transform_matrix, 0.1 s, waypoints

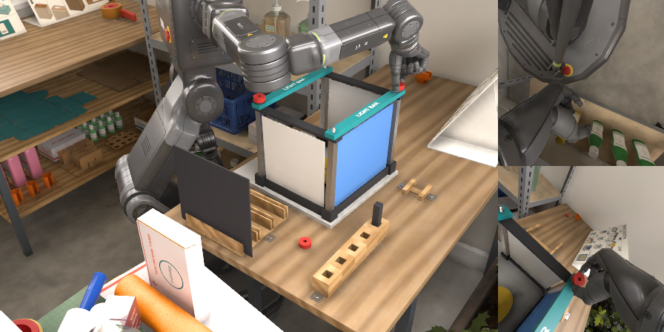R 373 -476 1069, -1 0 -100, 78 63 0, 10, tips 15 29 124, 16 65 125, 7 44 69, -10 40 62, -21 40 55. L 55 309 389, 14 72 -68, -8 69 72, 27, tips 15 -17 124, 15 -76 126, 7 -44 74, -10 -40 66, -21 -39 59. Base. Camera -322 -1467 1629, 24 79 -56, 95 -32 -5
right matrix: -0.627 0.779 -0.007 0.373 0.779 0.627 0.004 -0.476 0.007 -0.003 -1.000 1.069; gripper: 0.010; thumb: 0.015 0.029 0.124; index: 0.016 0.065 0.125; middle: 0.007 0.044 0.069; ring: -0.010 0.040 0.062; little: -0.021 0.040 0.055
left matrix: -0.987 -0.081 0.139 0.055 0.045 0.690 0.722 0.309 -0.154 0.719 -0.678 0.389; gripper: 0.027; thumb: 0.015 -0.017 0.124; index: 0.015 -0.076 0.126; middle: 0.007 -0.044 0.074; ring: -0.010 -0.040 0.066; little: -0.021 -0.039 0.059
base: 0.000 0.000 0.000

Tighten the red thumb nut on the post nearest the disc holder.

right matrix: -0.627 0.779 -0.006 0.373 0.779 0.627 0.003 -0.476 0.006 -0.003 -1.000 1.069; gripper: 0.000; thumb: 0.018 0.063 0.109; index: 0.021 0.033 0.110; middle: 0.007 0.044 0.065; ring: -0.010 0.040 0.059; little: -0.021 0.041 0.052
left matrix: -0.987 -0.081 0.138 0.056 0.045 0.691 0.722 0.308 -0.154 0.719 -0.678 0.389; thumb: 0.015 -0.018 0.124; index: 0.016 -0.076 0.125; ring: -0.010 -0.040 0.065
